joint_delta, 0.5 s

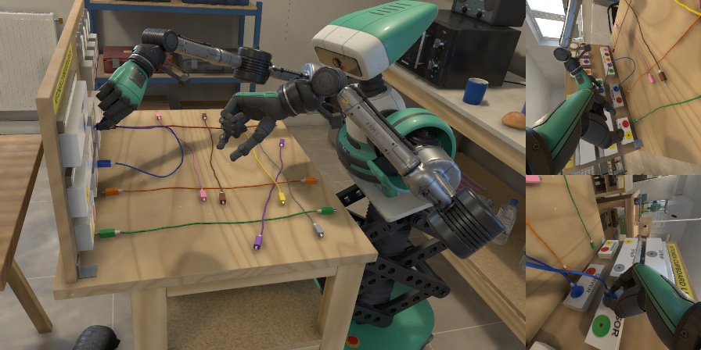R joints 123 2 -75 39 95 -54 -69, 779 74 154, 71 0 -70, -1 100 0, 0, tips 19 38 124, 17 59 125, 7 45 62, -10 43 56, -22 42 51. L joints 117 78 -58 119 94 -69 -40, 549 267 181, 66 24 -71, -35 94 0, 18, tips 16 -24 125, 15 -70 125, 6 -43 74, -10 -40 66, -21 -39 60. Torso joints 89. Base. Camera 715 1016 569, -26 -83 -50, -96 25 9

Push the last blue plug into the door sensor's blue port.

R499476509444506499464500t500531485i505468483m500500500r500500500l500500500 L499496498496497500499500t500500500i500500500m500501499r500500500l500500500 B500500500
